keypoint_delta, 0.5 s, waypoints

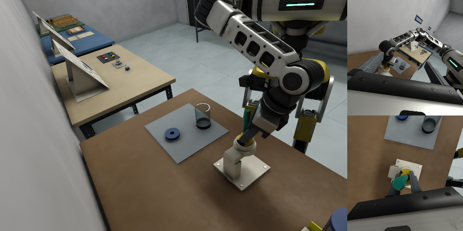R 138 405 397, -37 90 22, 50 -1 86, 23. L 392 160 360, -91 7 40, 39 -13 91, 110. Base. Camera 545, -9 61 79, 99 15 0

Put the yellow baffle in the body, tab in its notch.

R500506500511499518488499480 L500500500
